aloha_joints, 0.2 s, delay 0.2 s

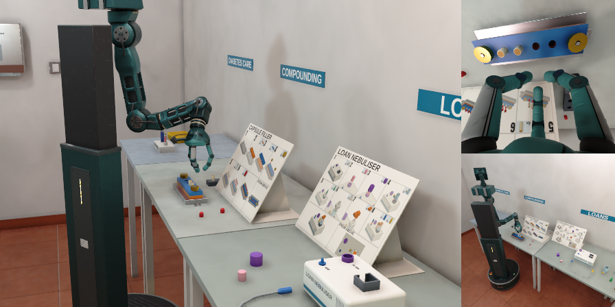R joints 59 1 109 -43 -110 -92, 169 -297 104, 2 -7 -100, 95 32 0, 23, tips 0 -20 152, 17 10 152, -17 10 152. Torso joints 830. Base. Camera -1369 -1661 655, 76 60 -23, 62 -79 0
[1.038, 0.022, 1.910, -0.756, -1.922, -1.611, 0.16, 0.000, -0.020, 0.152, 0.017, 0.010, 0.152, -0.017, 0.010, 0.152, 0.830, 0.000, 0.000, 0.000]

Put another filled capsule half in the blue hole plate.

[0.799, 0.116, 1.796, -0.746, -1.947, -1.472, 0.16, 0.000, -0.020, 0.152, 0.018, 0.010, 0.152, -0.017, 0.010, 0.152, 0.830, 0.000, 0.000, 0.000]
